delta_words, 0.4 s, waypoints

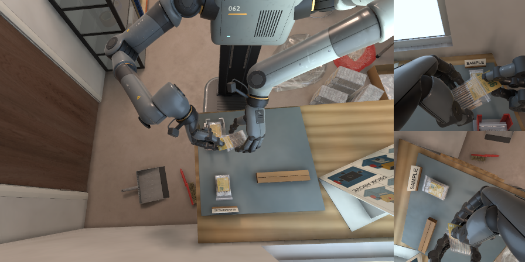R 24 628 182, 89 32 -31, -36 93 -8, 0, tips 16 38 123, 24 53 125, 6 54 124, -14 43 56. L 85 647 202, -45 88 -18, -35 1 93, 48, tips 17 -13 124, 26 -77 125, 6 -77 125, -15 -77 121. Base. Camera 786, -7 94 34, 100 7 0

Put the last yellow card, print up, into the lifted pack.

R right 0 open 19t500492500i501512500m500510500r500499505 L right 0 close 15t501480497i499511498m500507499r501503500 B500500500
